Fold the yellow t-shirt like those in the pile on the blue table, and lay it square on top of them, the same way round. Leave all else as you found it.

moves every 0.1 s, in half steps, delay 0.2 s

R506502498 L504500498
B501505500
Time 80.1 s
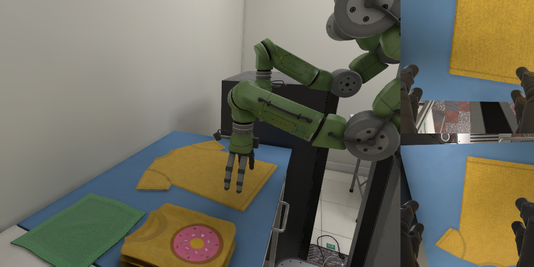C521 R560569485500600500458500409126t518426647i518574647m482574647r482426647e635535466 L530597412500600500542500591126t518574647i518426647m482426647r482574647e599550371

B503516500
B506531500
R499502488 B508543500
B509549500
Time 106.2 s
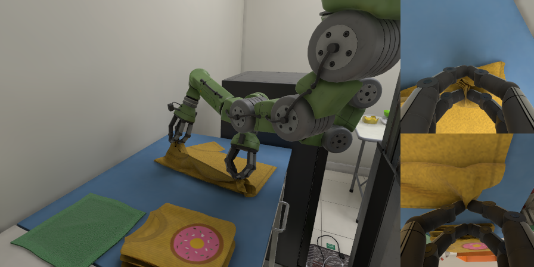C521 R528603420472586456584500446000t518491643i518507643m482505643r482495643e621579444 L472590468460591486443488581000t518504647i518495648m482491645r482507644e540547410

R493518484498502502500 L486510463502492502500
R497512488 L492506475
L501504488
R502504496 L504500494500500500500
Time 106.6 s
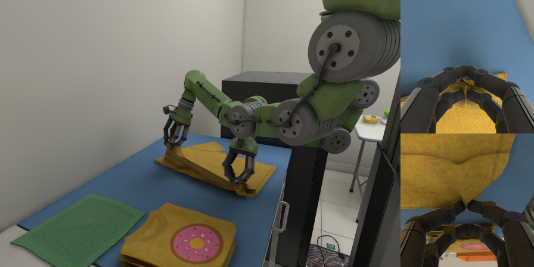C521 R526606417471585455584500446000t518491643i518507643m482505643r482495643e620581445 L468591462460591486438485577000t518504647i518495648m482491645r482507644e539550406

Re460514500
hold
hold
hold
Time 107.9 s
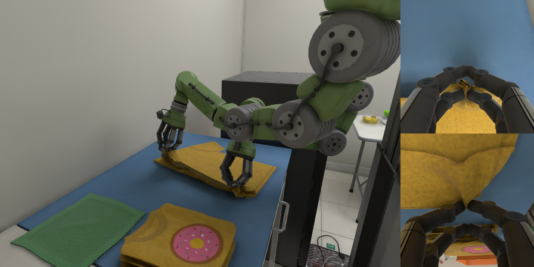C521 R524607414473586458584500446000t518491643i518507643m482505643r482495643e617582445 L464592454466593484427485567000t518504647i518495648m482491645r482507644e536551403

R495508488504500498500 L490510465502482492500
R495510486504500496500 L490512465502482492500
R497510486504500496500 L488516463502482494500
R495508488506500498500 L490516465502482494500
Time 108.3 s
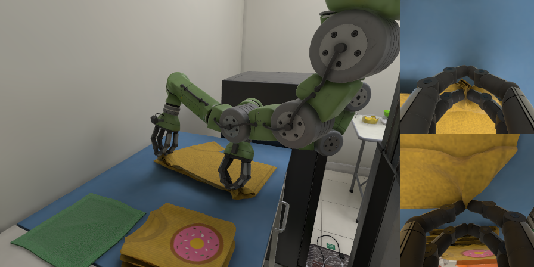C521 R523608412475589461584500446000t518491643i518507643m482505643r482495643e613582444 L460595447475595482417488555000t518504647i518495648m482491645r482507644e531550400

R497510488504500498500 L490518465502482494500
R497510490504500496500 L492518467502482492500
R497510490504500496500 L492520467502482492500
R497510488504500498500 L492520469504484494500
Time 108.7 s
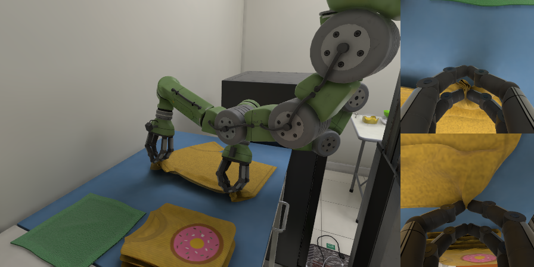C521 R522610410477590463584500446000t518491643i518507643m482505643r482495643e611582444 L457598441481596481411491545000t518504647i518495648m482491645r482507644e529551398

R499512490504500498500 L494524470504484494500
R499512490504500498500 L496524472504484494500
R499510490504500498500 L494524472502484494500
R499512490504500498500 L496526474502484494500
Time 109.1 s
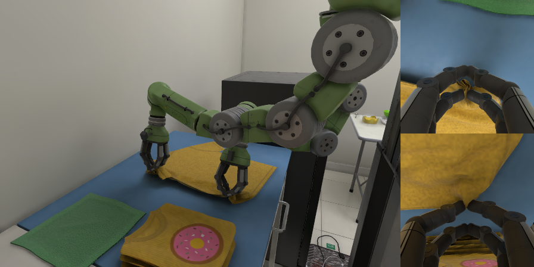C521 R520612409478592466584500446000t518491643i518507643m482505643r482495643e609582443 L455603436488598482406495533000t518504647i518495648m482491645r482507644e525551396

R499512492504500498500 L498526474504486494500
L501516482502492498500
R502504496
hold
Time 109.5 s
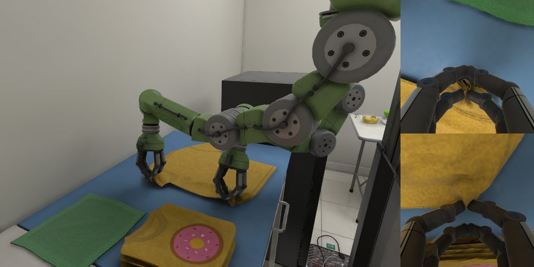C521 R519614407480593468584500446000t518491643i518507643m482505643r482495643e607582443 L453609432494599484403498523000t518504647i518495648m482491645r482507644e522552394

L508496495500500500500
hold
hold
R506498502 L512490501500506500500
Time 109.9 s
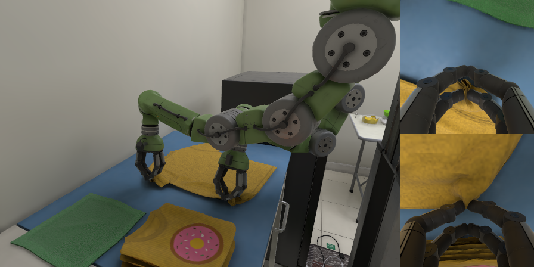C521 R520614407480593468584500446000t518491643i518507643m482505643r482495643e607582442 L453609432494599484403498522000t518504647i518495648m482491645r482507644e522552393

R510494507 L517480509498510498500
R511492509 L519474515498512498500
R511492509 L519474517498512498500
R511494509 L519478517498514498500
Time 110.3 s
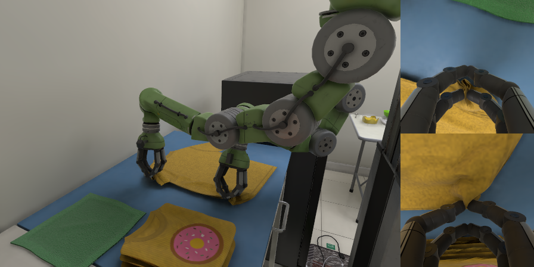C521 R520613408480593468584500446000t518491643i518507643m482505643r482495643e607582443 L454606434494598484404499527000t518504647i518495648m482491645r482507644e522551394

R511496509 L519478515498514498500
R510496507 L519478515500512500500
R510496507 L521480517500512500500
R510496507 L521480519500512500500
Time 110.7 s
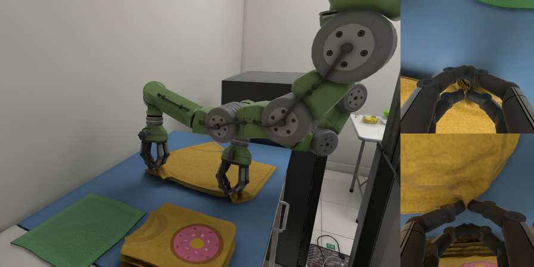C521 R522611410479593468584500446000t518491643i518507643m482505643r482495643e609582443 L456602438494598484407500536000t518504647i518495648m482491645r482507644e523548397

R512496507 L519480519500512500500
R512498507502500498500 L521482519500512500500
R510498507 L521486517500512502500
R510498507500500500500 L521488517500510502500
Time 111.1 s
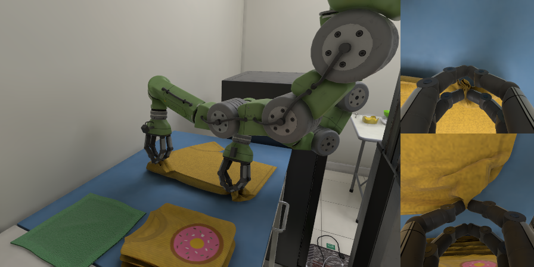C521 R524610412480593468584500446000t518491643i518507643m482505643r482495643e610581444 L459598444493599484410500543000t518504647i518495648m482491645r482507644e524546399

R512498507 L521490519500510502500
R512500507498500502500 L523490521498512502500
R512500507 L523492519498512502500
R511500509498500502500 L523494521500512504500
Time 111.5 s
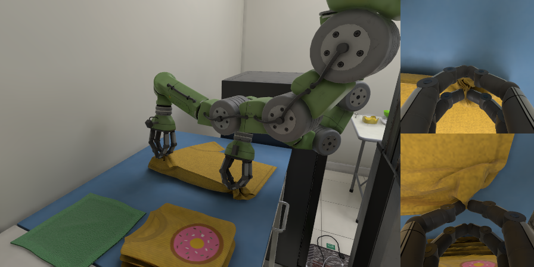C521 R525609414480593468584500446000t518491643i518507643m482505643r482495643e612581444 L462596449490598485413499550000t518504647i518495648m482491645r482507644e526545402

R511500509 L523494521500512504500
R512502507498500500500 L525496522500512504500
R512502507498500500500 L523496519498510504500
L517500509498506502500
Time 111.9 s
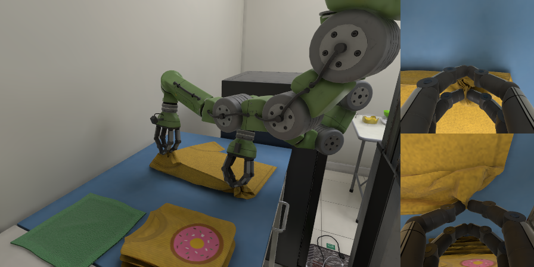C521 R527608416479592467584500446000t518491643i518507643m482505643r482495643e614581444 L465594455487598485418498557000t518504647i518495648m482491645r482507644e528544405

hold
hold
L505498490
hold
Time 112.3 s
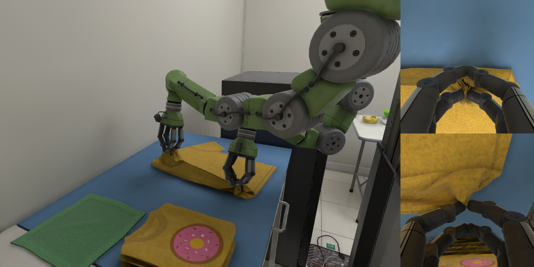C521 R528608418479592466584499446000t518491643i518507643m482505643r482495643e616581445 L467594458485598485420497560000t518504647i518495648m482491645r482507644e529544407

hold
hold
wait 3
R506502500498500502500 L514496503500506504500
R510502505498500504500 L521494515500514506500
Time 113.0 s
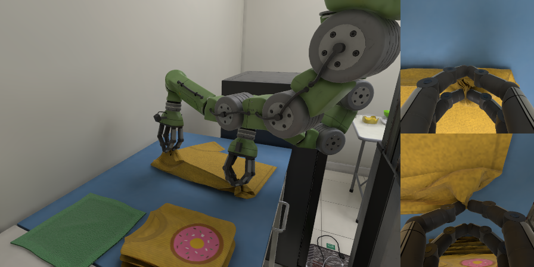C521 R528608417479592466584499446000t518491643i518507643m482505643r482495643e616581445 L467594458485598485420497560000t518504647i518495648m482491645r482507644e529544407

R514504505496500504500 L525494522500516508500
R514504505496500504500 L523496523499516510500
R512504505496502504500 L521498521499516510500
R510504505498502504500 L521500519500516508500
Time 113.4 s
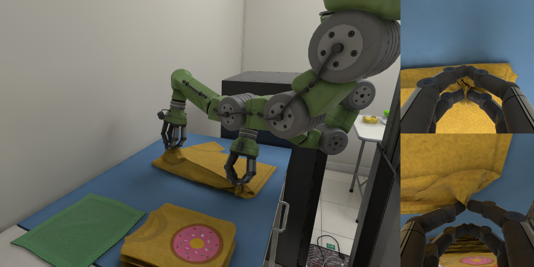C521 R529608419477590464584500446000t518491643i518507643m482505643r482495643e618581445 L469593463480597486426494567000t518504647i518495648m482491645r482507644e532544408

R510504503498500502500 L519502519498516508500
R510506503498500502500 L519504519498516508500
R510508505498500502500 L519508519498516508500
R510510505498500502500 L519516517498516508500
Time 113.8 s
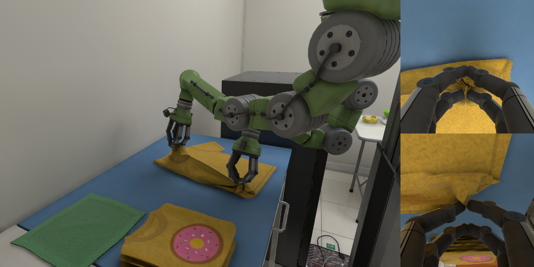C521 R531608420475589462584500445000t518491643i518507643m482505643r482495643e622581445 L472594469473595488434491575000t518504647i518495648m482491645r482507644e535545410

R510510503498500502500 L517520517498516508500
R510510503498500502500 L517522515498514508500
R508510502 L517522513498514508500
R506508500498500502500 L517522513500512506500
